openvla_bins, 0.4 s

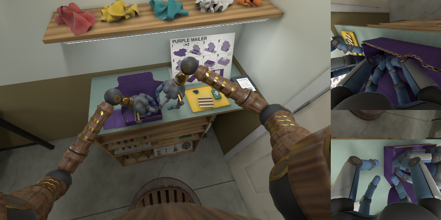R -7 -38 867, -41 58 71, -79 -61 4, 57, tips 0 -39 178, 40 0 179, -1 38 178, -39 0 178. L -65 -3 900, 64 20 74, -36 93 6, 3, tips 0 12 180, 10 0 180, 0 -11 180, -11 1 180. Base. Head -7 57. Camera 1643, 0 -54 -84

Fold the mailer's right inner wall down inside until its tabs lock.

127 128 127 128 128 129 77 128 128 128 127 128 127 128 129 128 128 128 128 131 127 128 128 128 128 0 128 128 128 128 128 128 128 127 128 128 128 128 128 128 128 128 128
